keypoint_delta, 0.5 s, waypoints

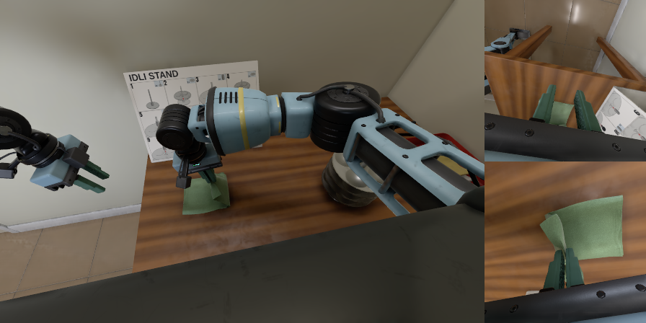R -91 471 290, 19 98 3, -97 19 -14, 5. L -365 424 249, 25 97 5, -16 -1 99, 30. Base. Camera 567, 0 80 60, 100 0 0

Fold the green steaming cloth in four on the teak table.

R454537494505499501497501500 L500501500500499500499499500 B500500500
